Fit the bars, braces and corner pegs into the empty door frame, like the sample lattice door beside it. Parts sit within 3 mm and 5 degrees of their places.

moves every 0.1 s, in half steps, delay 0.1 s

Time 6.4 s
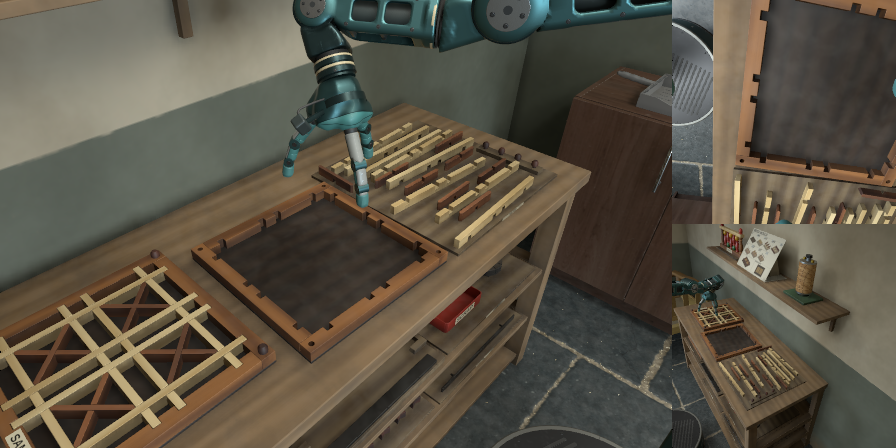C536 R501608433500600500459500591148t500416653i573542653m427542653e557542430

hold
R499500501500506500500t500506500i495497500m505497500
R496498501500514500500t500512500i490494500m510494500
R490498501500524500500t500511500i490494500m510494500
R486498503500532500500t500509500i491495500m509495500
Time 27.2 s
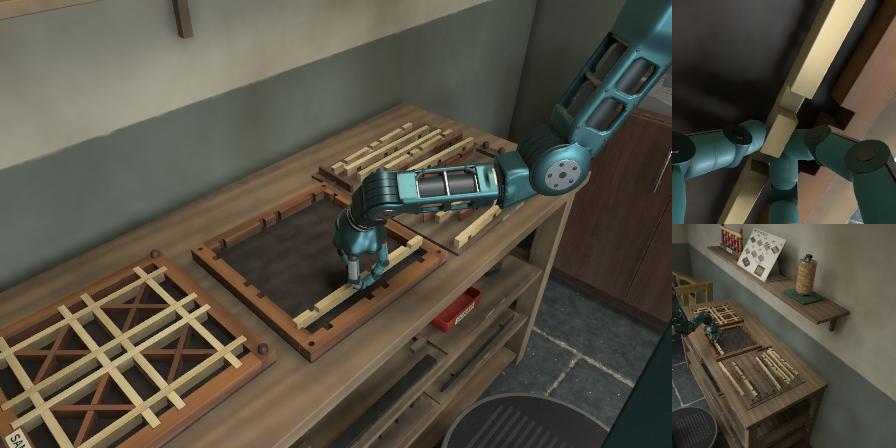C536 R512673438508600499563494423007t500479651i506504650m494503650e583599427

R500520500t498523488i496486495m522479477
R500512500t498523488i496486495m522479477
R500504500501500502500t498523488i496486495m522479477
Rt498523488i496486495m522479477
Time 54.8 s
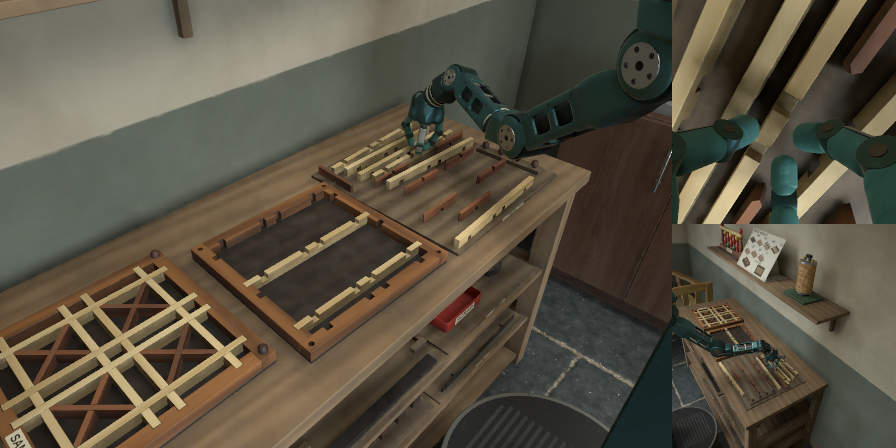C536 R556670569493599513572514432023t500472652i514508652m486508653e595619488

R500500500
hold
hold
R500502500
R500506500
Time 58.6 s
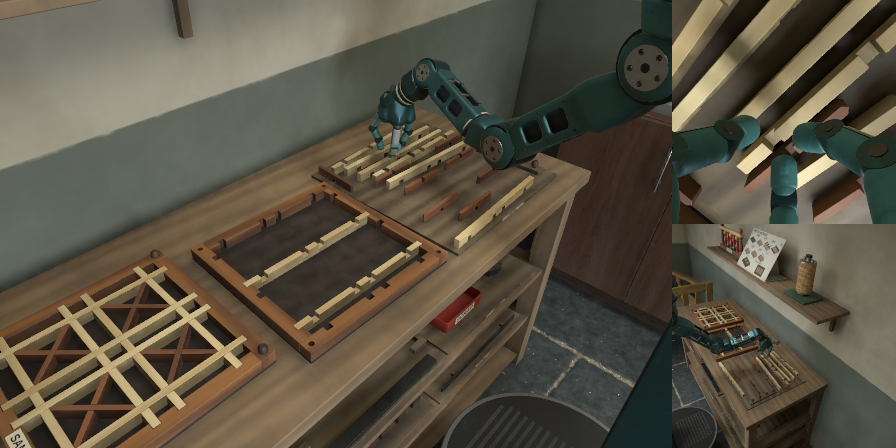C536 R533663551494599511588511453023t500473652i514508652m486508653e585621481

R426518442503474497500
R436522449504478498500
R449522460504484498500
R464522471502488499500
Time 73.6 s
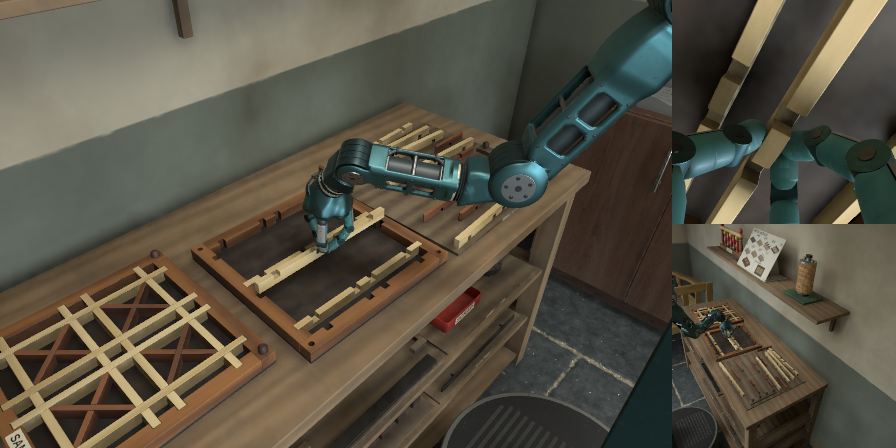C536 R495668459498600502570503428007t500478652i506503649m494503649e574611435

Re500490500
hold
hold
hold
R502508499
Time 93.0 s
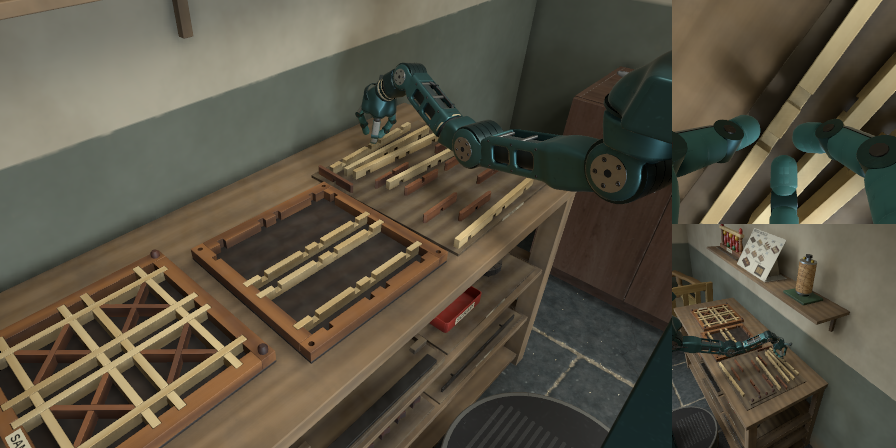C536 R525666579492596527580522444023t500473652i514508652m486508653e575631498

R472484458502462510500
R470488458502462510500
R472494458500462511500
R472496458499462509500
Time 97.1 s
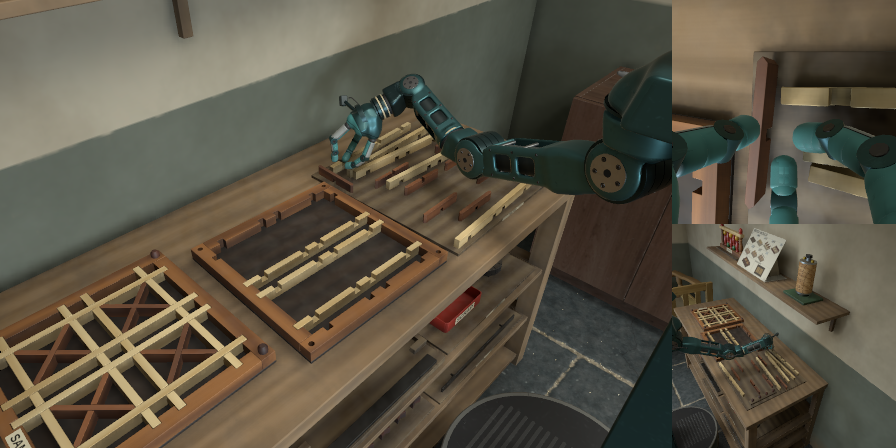C536 R505667548455589498586544525023t500473652i514508652m486508653e577636497

R526482537503534492500
R528486542503538490500
R526490543504538490500
R526492543504538490500
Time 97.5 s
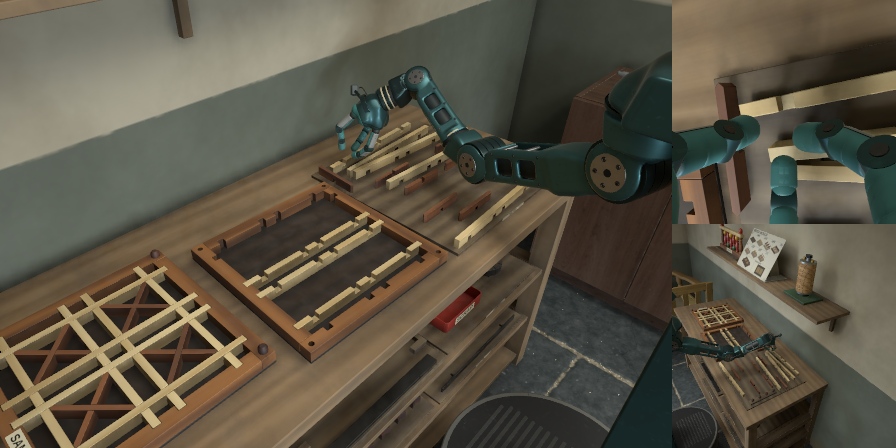C536 R510664556462592510592538504023t500473652i514508652m486508653e579639496

R526494543503538490500
R526498543503538490500
R526500543503538490500
R526504543501538491500
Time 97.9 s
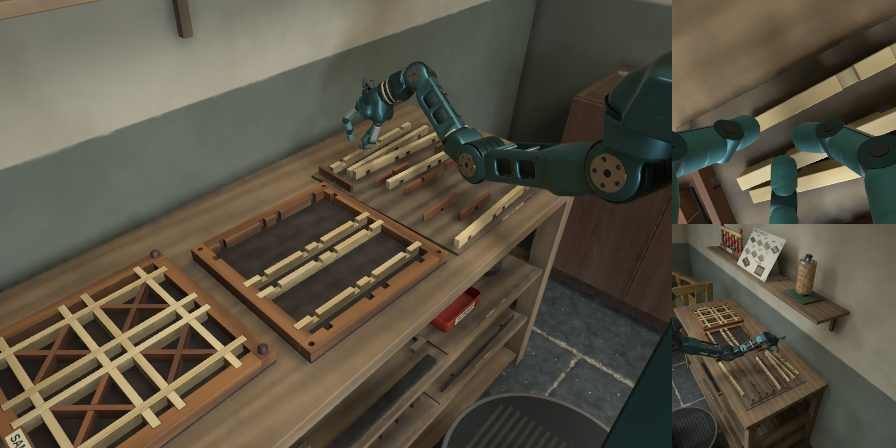C536 R516663566472594521592532479023t500473652i514508652m486508653e578639496

R527506545500538489500
R527512545500538489500
R526512543500538489500
R523514536499532492500
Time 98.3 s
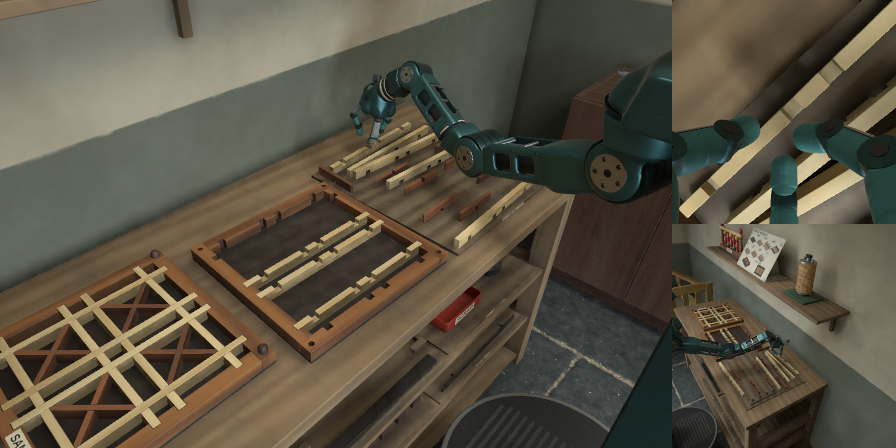C536 R523665575486595526585525454023t500473652i514508652m486508653e577635497

R517514532500526494500
R514516523500520494500
R509514516500514496500
hold
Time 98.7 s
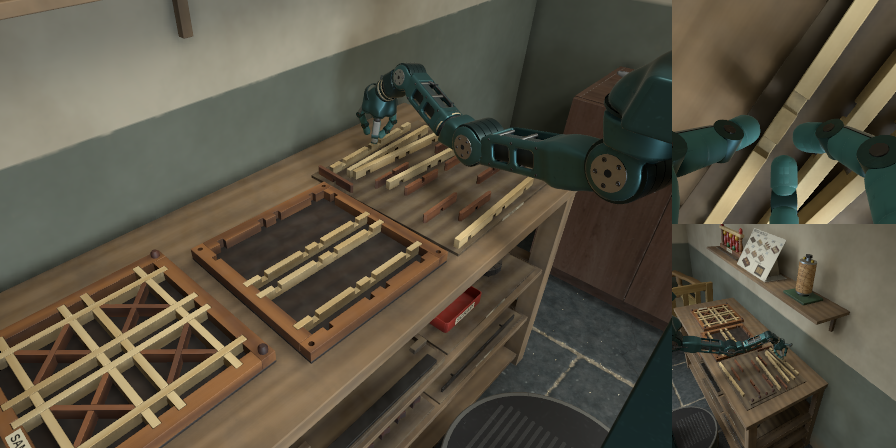C536 R526668581495596527577521439023t500473652i514508652m486508653e575630499

R501502502500502500500
hold
hold
R501512502
R503524501
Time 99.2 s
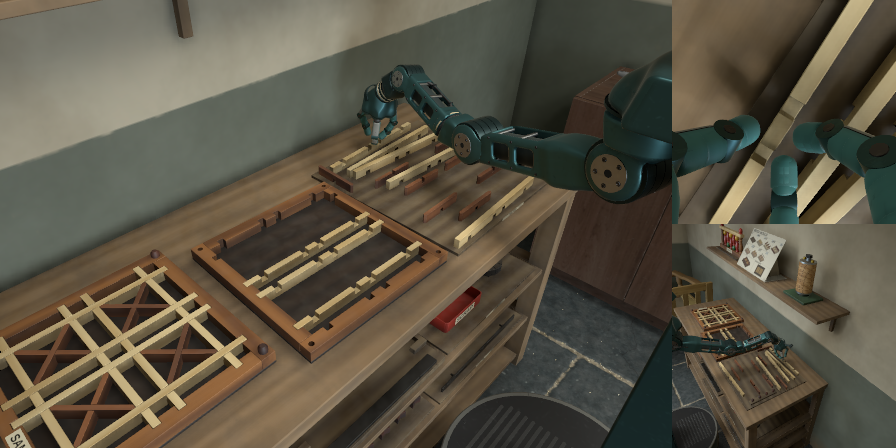C536 R527669582496596527576521438023t500473652i514508652m486508653e575629499

R502530499
R500528500
R500524500
R500518500
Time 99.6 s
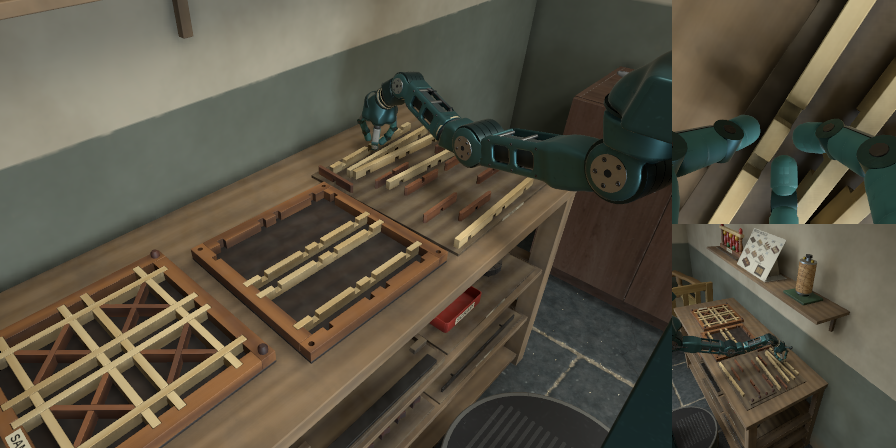C536 R527674582496596527576521438023t500473652i514508652m486508653e575630499

hold
hold
hold
hold
Rt500502500i498499500m502499499
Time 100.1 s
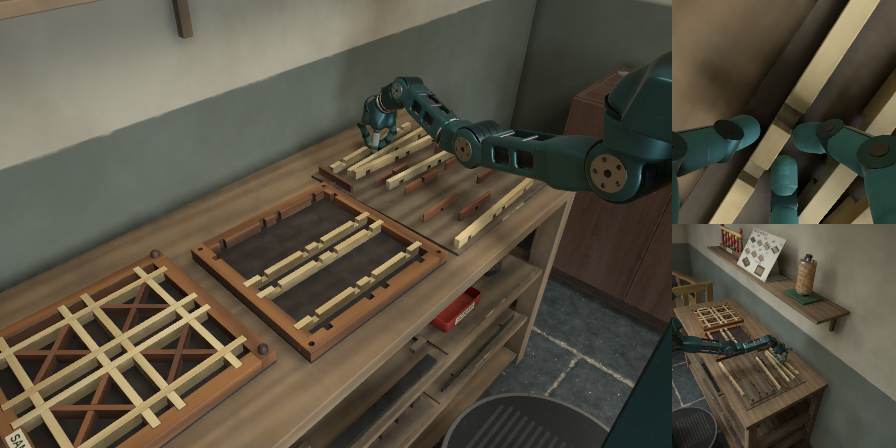C536 R527676582496596527576521438023t500473652i514508652m486508653e575631499

Rt500508500
Rt500512500m502499500
Rt500511500
Rt500504497i492495496m508495496
Rt500511492i481489487m519489487
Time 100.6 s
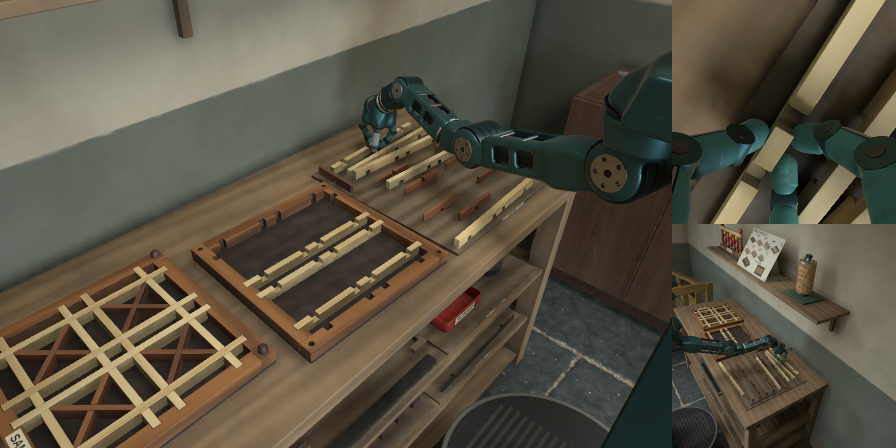C536 R527676582496596527576521438016t500480654i513507652m487507653e575631499

Rt500517488i474485481m526485481
Rt500521488i479488485m520489485
R499492498i480488484m520488484
R499482498
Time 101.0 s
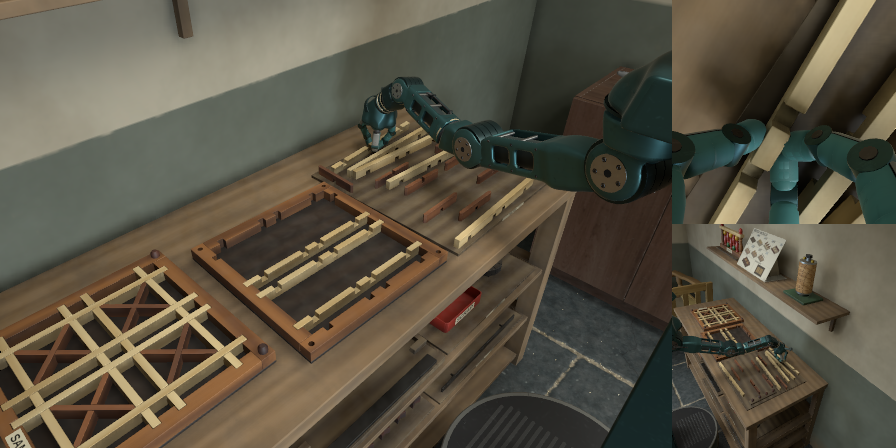C536 R527676582496596527576521438007t500478652i506503649m494503649e575631499

R500466500
R500454500
R500456500
R500466500
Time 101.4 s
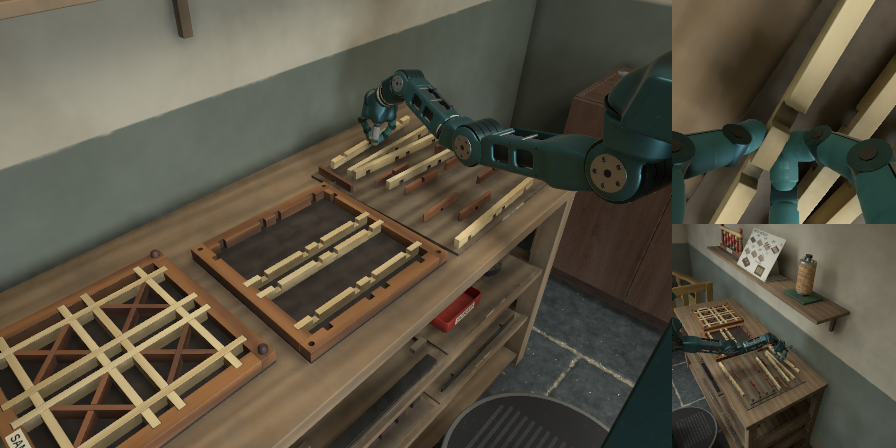C536 R527670582496596527576521438007t500478651i506503649m494503649e575629499

R500480500
hold
hold
R506490504500502500500
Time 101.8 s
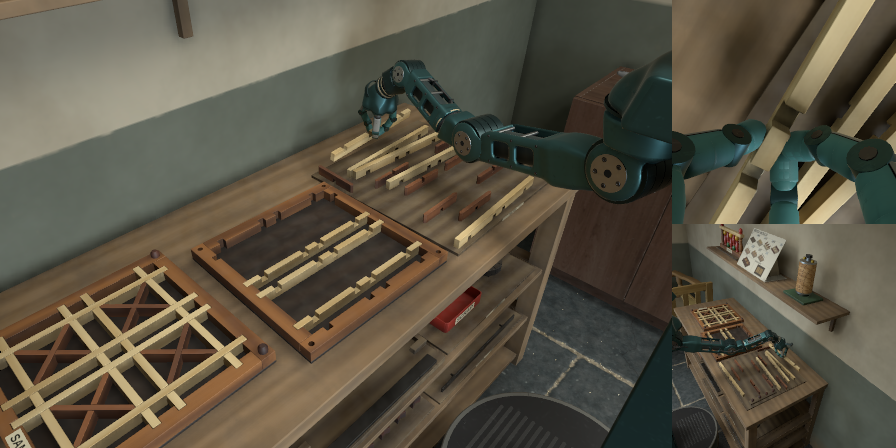C536 R527666582496596527576521438007t500478651i506503649m494503649e575628499

R517480510500504500500
R539482521500506500500
R557494528500510500500
R560500530500510500500
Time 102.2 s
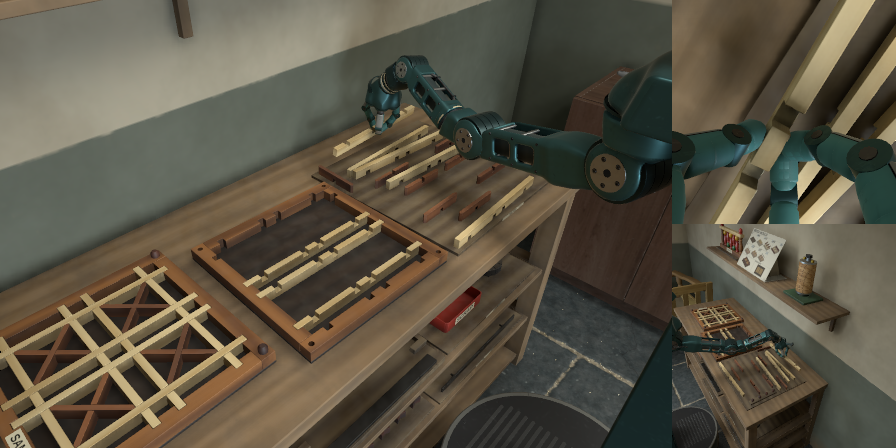C536 R531663584496596527574521436007t500478651i506503649m494503649e576626501

R549500525500510500500
R535498516
R523498510500504500500
R511500506
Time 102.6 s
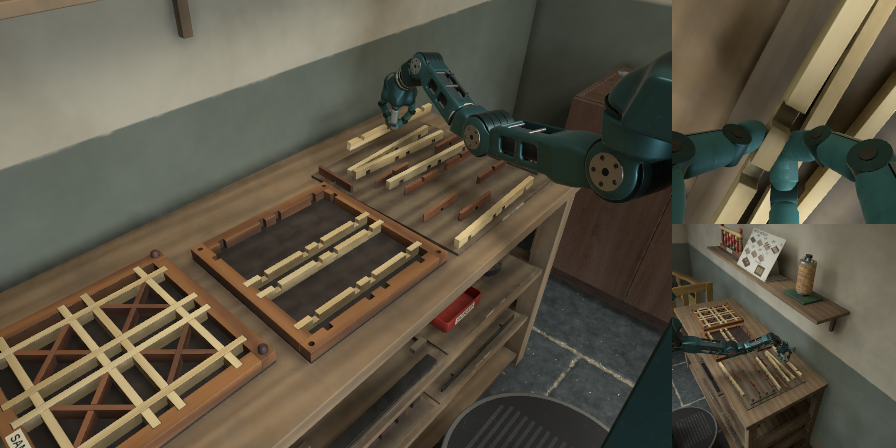C536 R541663589498596527570521431007t500478651i506503649m494503649e581626503

R503500503
hold
hold
hold
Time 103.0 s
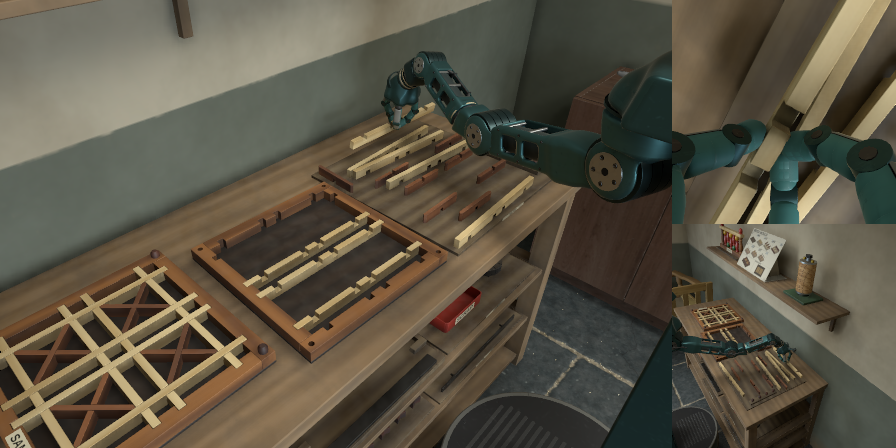C536 R543663590498596527569520431007t500478651i506503649m494503649e582626504

B496500505
B490500515
B482500528
R500494496 B475499540
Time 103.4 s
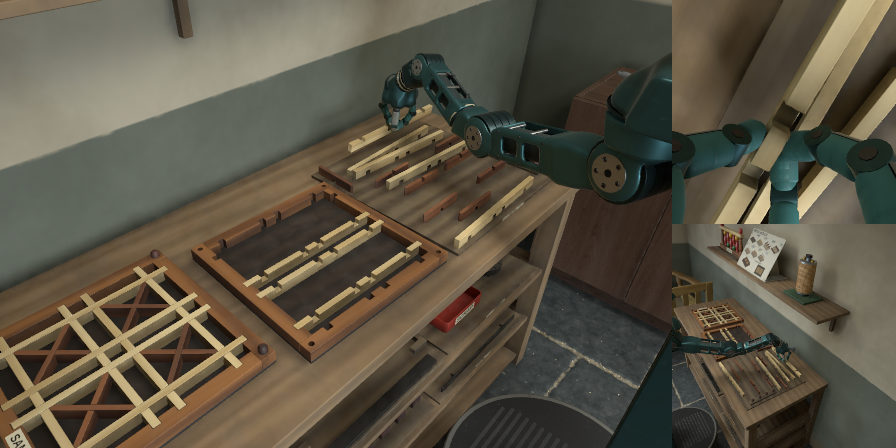C536 R540664586498596526571520433007t500478651i506503649m494503649e582626502

R498494494 B469499551
B463498559
B458497566
B454497573
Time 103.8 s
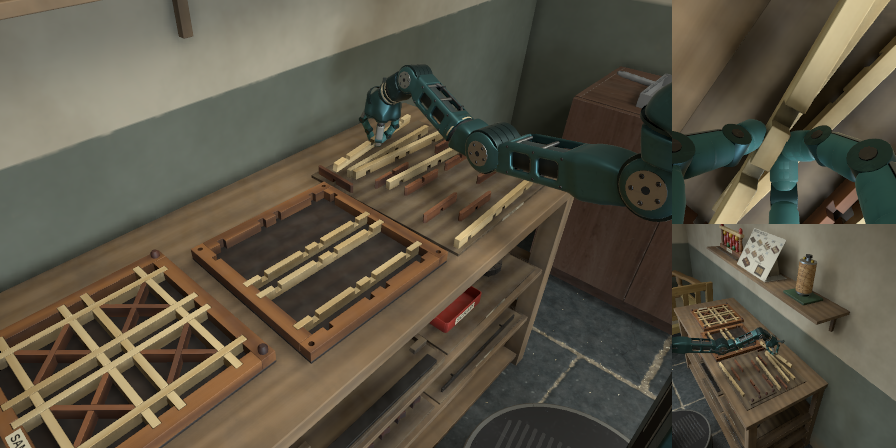C536 R525663561494596526580520444007t500478651i506503649m494503649e580626486

R502498498 B451496576
R500498498 B449496579
B448496581
B449496579
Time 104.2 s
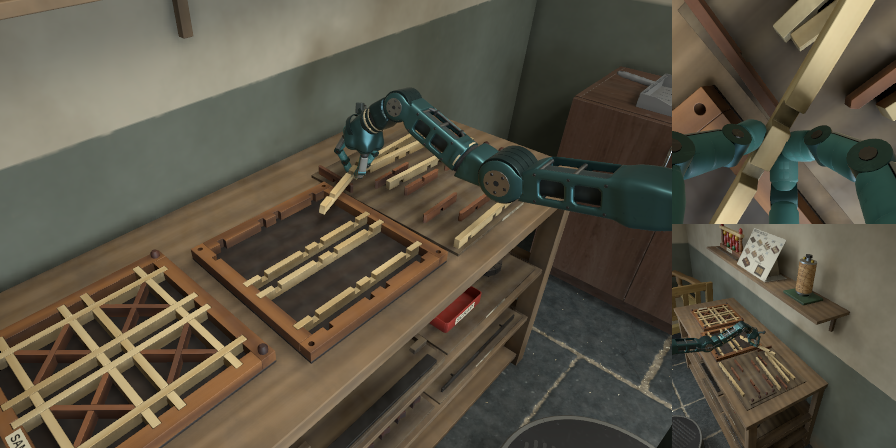C536 R511663521488596524591520464007t500478651i506503649m494503649e581626461

B450496578
B452496575
B456497569
B460497561
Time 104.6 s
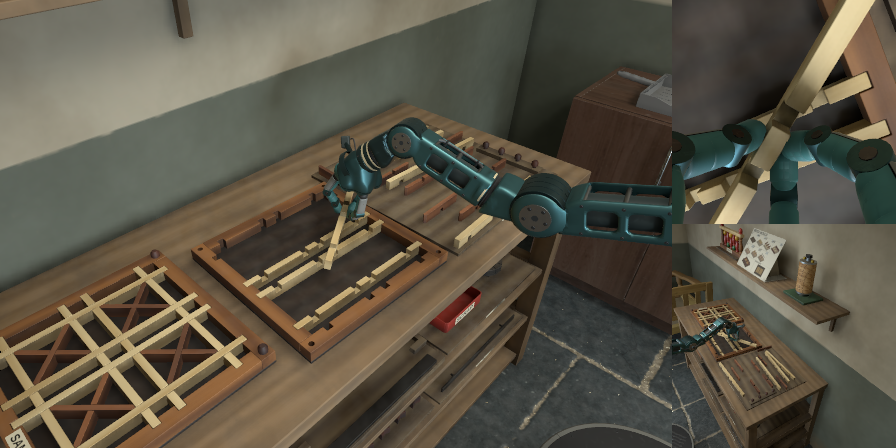C536 R506663478483596521597520486007t500478651i506503649m494503649e588626435

R501502504 B466498552
B472498543
B479499533
R497500501 B485499523
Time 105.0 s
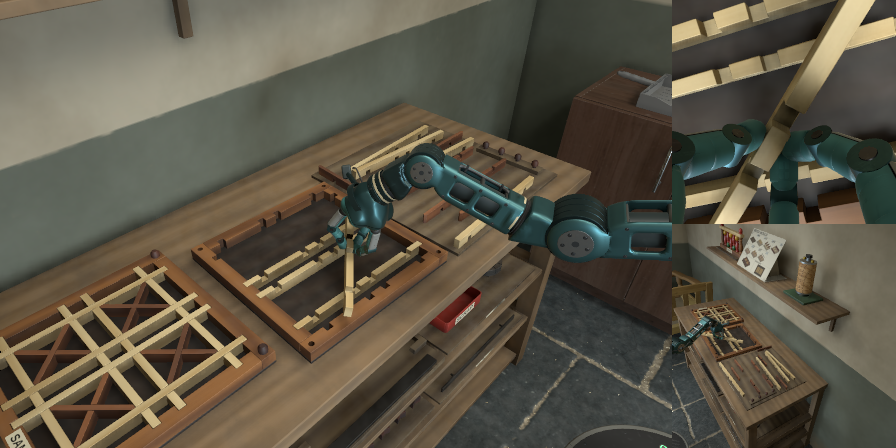C536 R509663451480596518598521500007t500478651i506503649m494503649e597626419

R498500504 B493499512
R500500504 B502499509
B515499517
R496504498 B528500534
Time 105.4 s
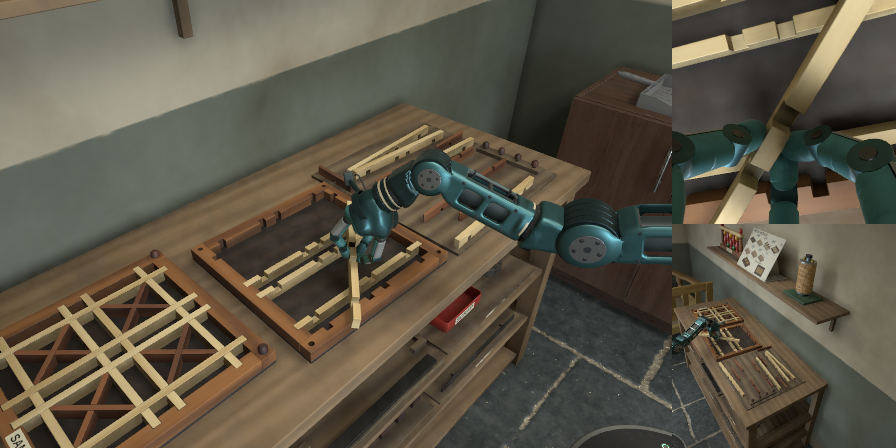C536 R509663446479596517598521503007t500478651i506503649m494503649e599626415

R492504494 B540501552
B549503565
R497502494 B557504572
B563504578
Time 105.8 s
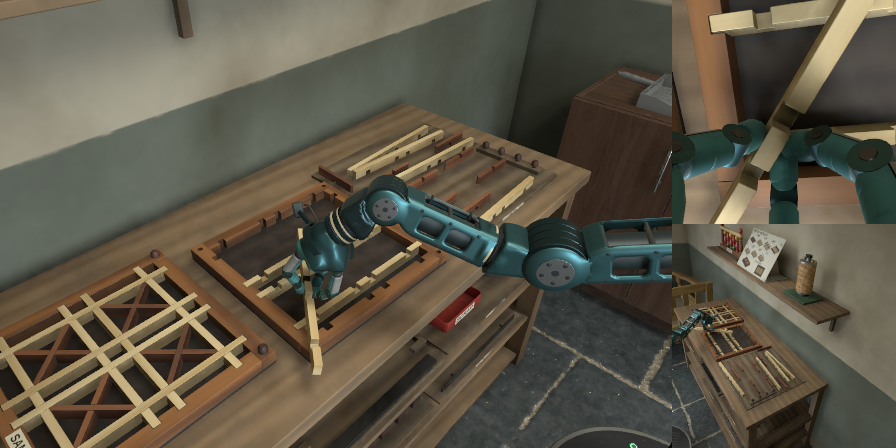C536 R485663417477596514596521517007t500478651i506503649m494503649e582626402

R499500497 B566505579
B566505580
B562505576
B556504567
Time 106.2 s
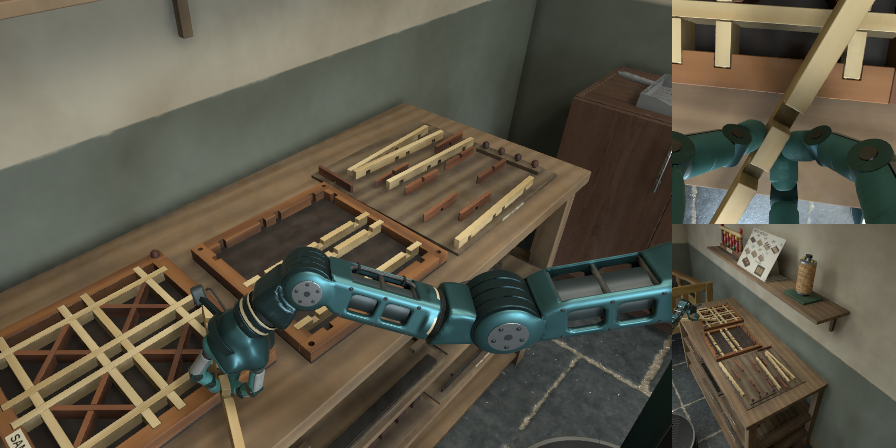C536 R457663365475596509591520537007t500478651i506503649m494503649e555626373

R504496502 B548504557
B538503544
B525502528
R502496506 B512502511
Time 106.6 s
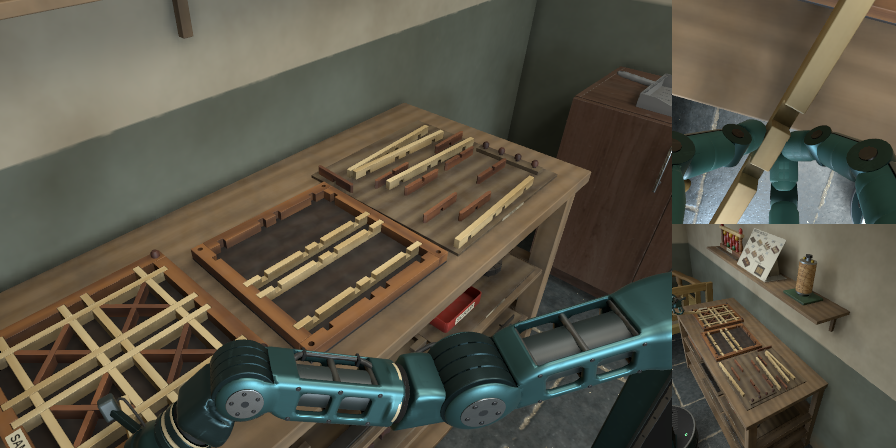C536 R445664326474596505583520551007t500478651i506503649m494503649e539626346

R503494510 B507501496
B514501482
B527501467
R493508498 B540500452
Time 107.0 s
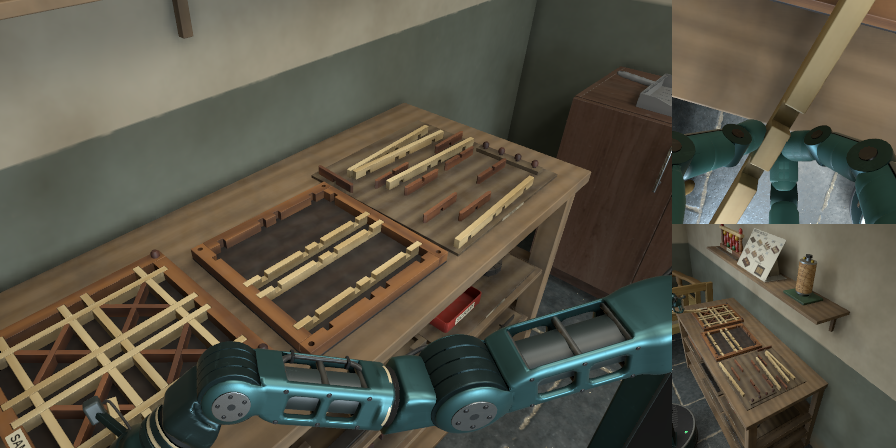C536 R441662328473596505584521550007t500478651i506503649m494503649e535626343

B551498438
R495504504500502500500 B558497429
B564496423
B566496421
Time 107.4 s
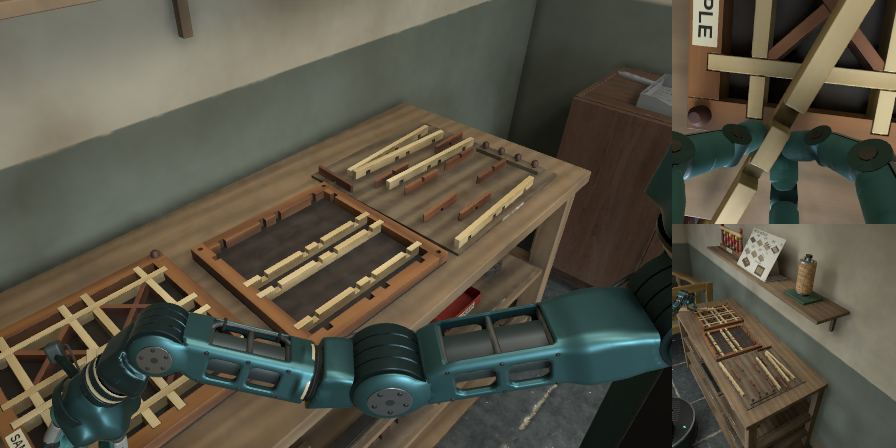C536 R417663351475596510592521534007t500478651i506503649m494503649e515626349

B567495420
B564495423
B559496429
B551497440
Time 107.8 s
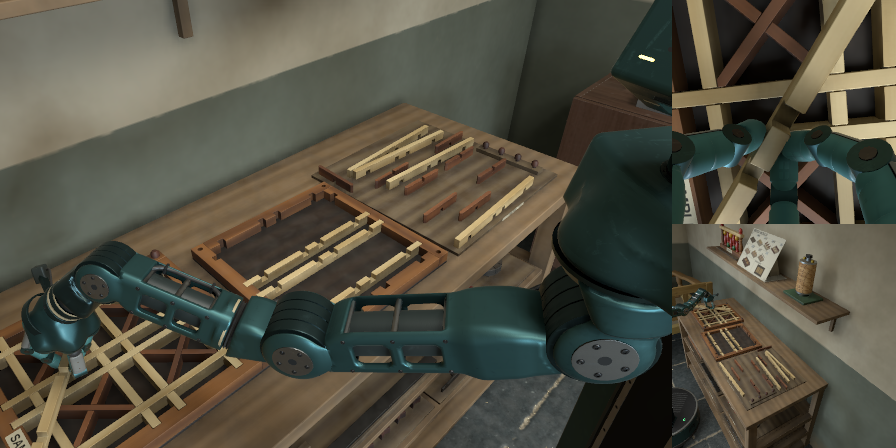C536 R393664386478596515597520513007t500478651i506503649m494503649e489627364

B542497451
B531498463
R504496497 B518499479
R502496496
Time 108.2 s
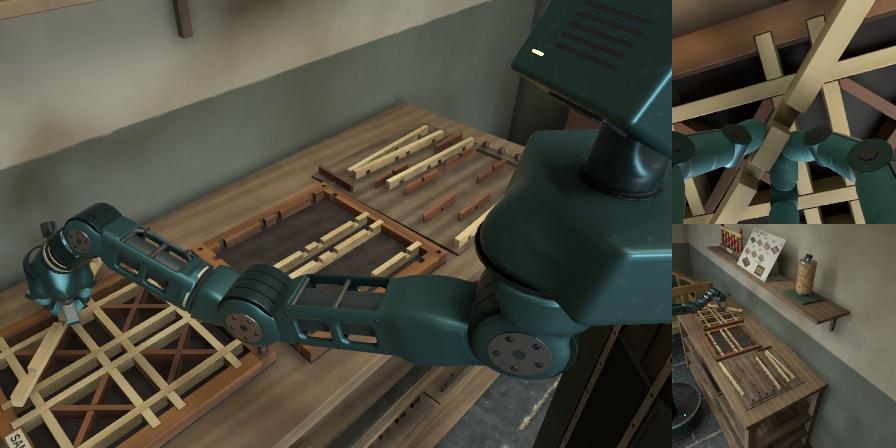C536 R384664410480596518598520500007t500478651i506503649m494503649e474626376

R504494495
hold
hold
hold
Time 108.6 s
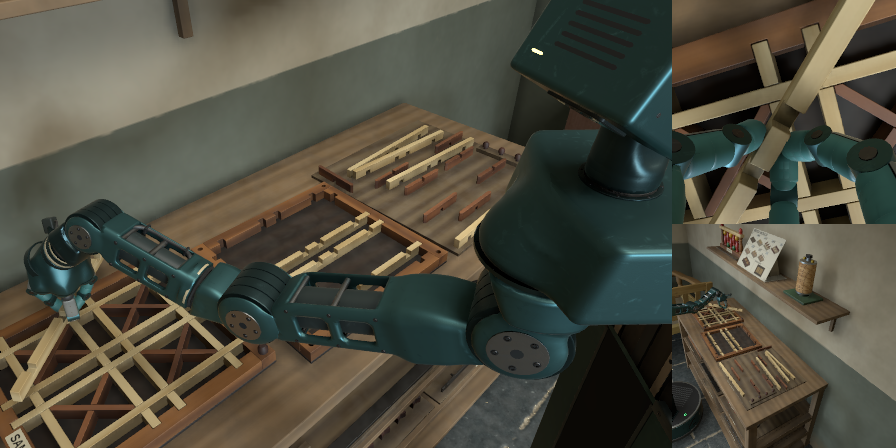C536 R384663410479596518598521500007t500478651i506503649m494503649e473627377

R498502499
hold
hold
hold
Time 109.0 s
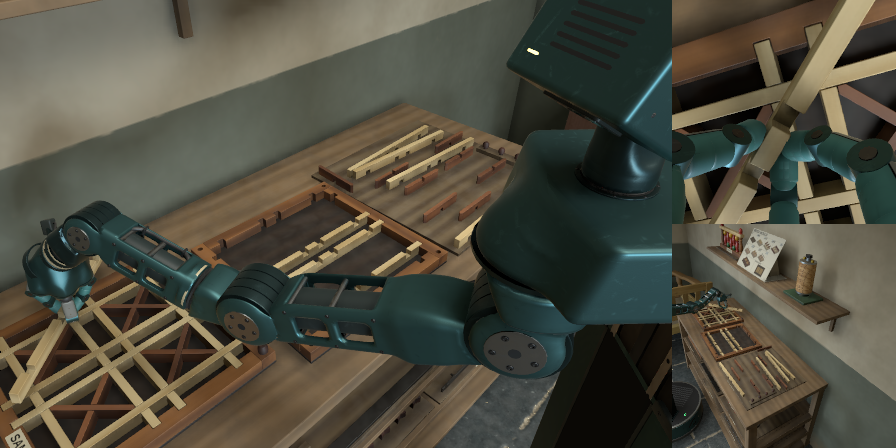C536 R384663410480596518598521500007t500478651i506503649m494503649e473627377

hold
hold
E489500
E466500
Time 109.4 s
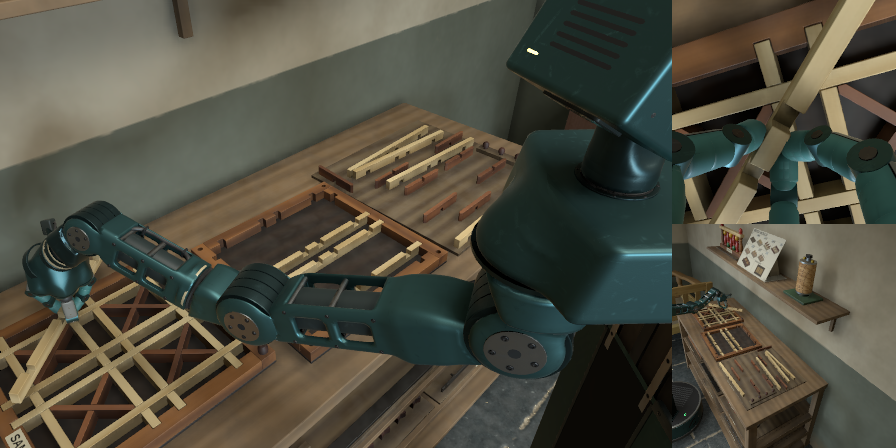C536 R384663410480596518598521500007t500478651i506503649m494503649e473627377

E433500
E401500
E373500
E354500
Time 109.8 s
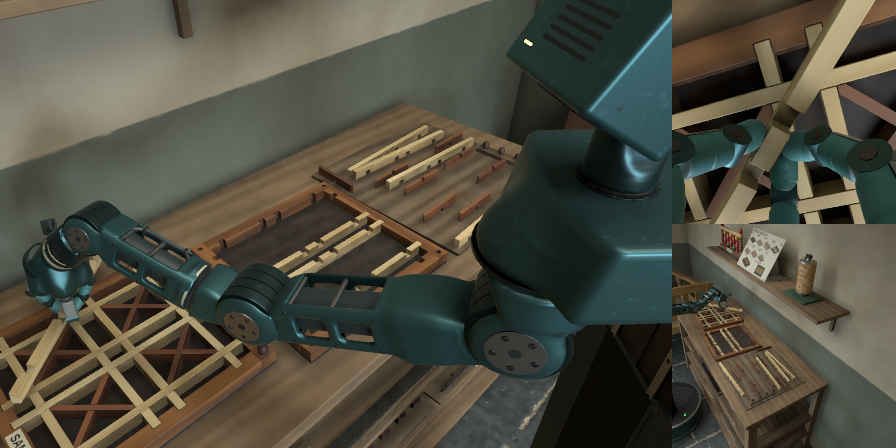C536 R384663410480596518598521500007t500478651i506503649m494503649e473627377

E344500
E346500
Ri481489484m519489484 E359500
E383500
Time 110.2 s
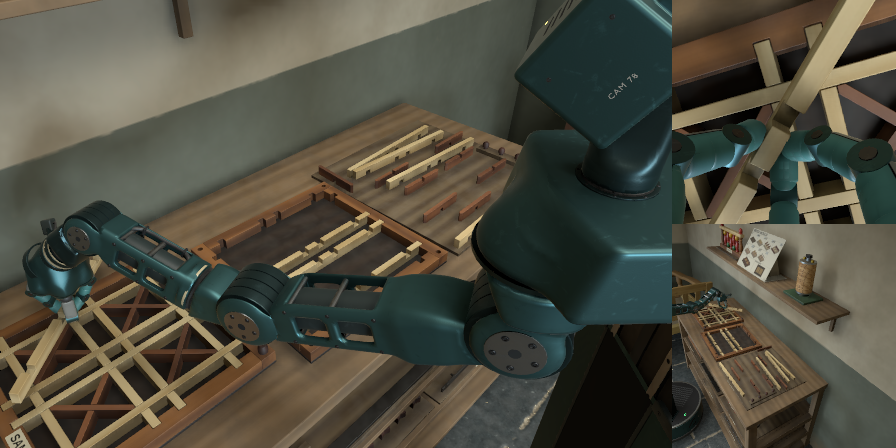C536 R384663410480596518598521500007t500478651i506503649m494503649e473627377

E414500
Ri482489484m518489484 E449500
hold
Ri482490484m518490484
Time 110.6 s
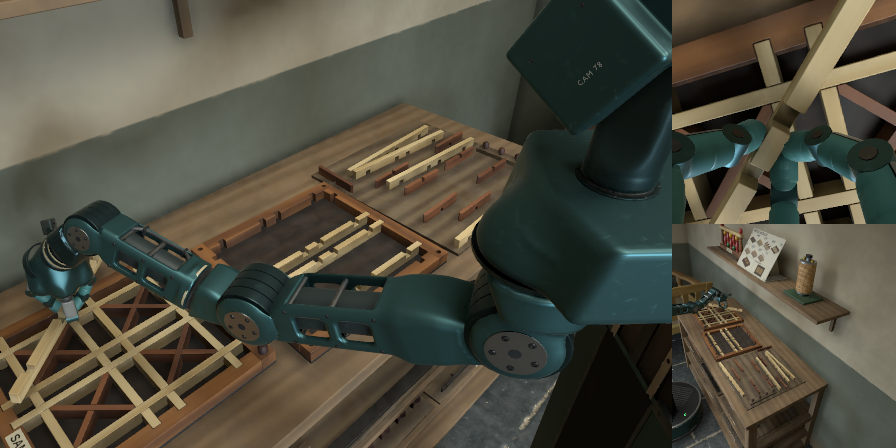C536 R384663410480596518598521500007t500478651i506503648m494503648e473627377

hold
Ri483490485m517490485
hold
hold
R517494514500504500500
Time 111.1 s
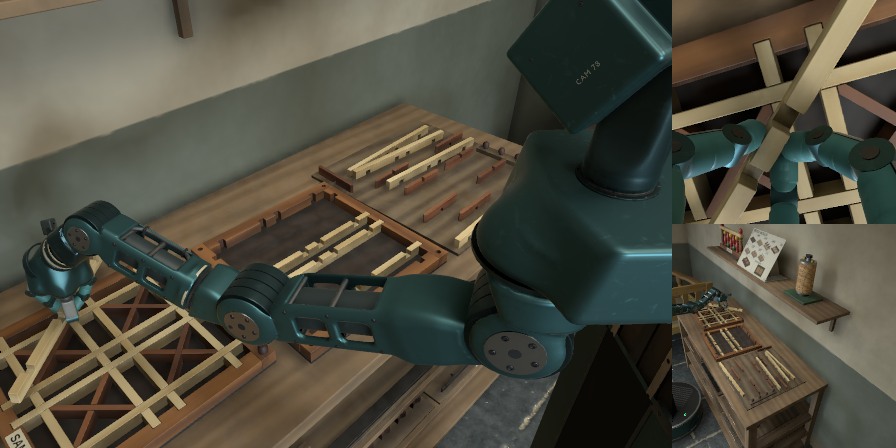C536 R384663410480596518598521500007t500478651i506503648m494503648e473627377

R535490530500510497500i482490485m518490485
R556490552500514497500
R570490566498518496500i481489485m519489485
R578494572499520494500
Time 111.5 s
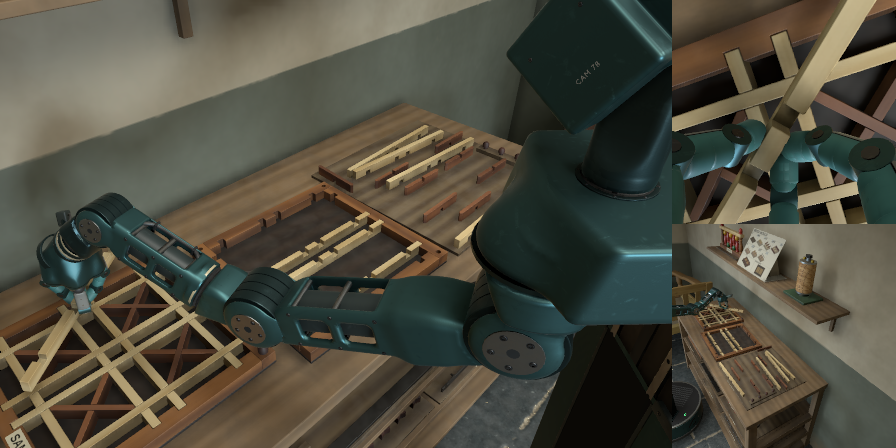C536 R390662416482596519598520494007t500478651i506503648m494503648e475631380

R578496572499522494500
R579498571499522494500
R581498572499522494500m520489485
R580500573499520494500i480489485
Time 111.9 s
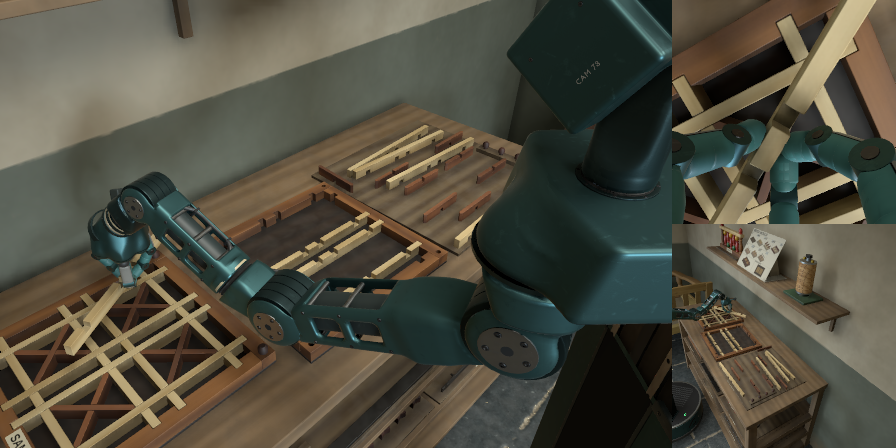C536 R407661431488597520596517479007t500478651i506503648m494503648e482638386

R578502572499520494500
R578502572498522496500
R578502572498522496500i480488485
R578504572499522494500
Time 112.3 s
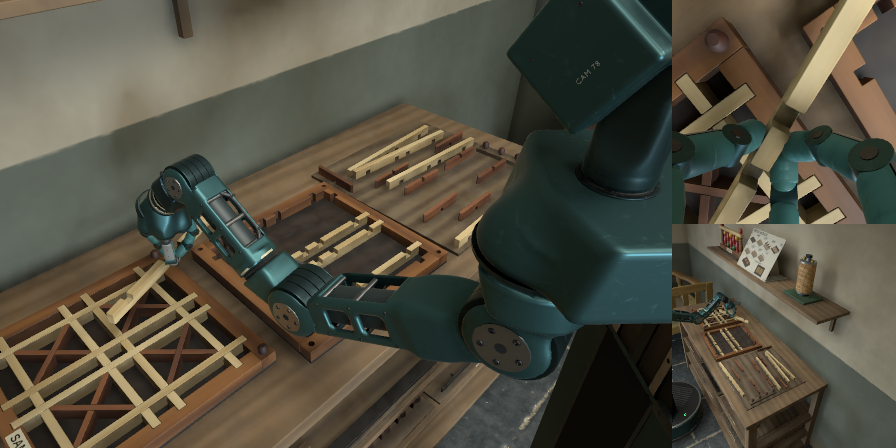C536 R423661446494598521593513465007t500478651i506503648m494503648e489641394

R578504572499520494500
R578506572497520495500m520488484
R578508572497520495500
R578510572498522496500
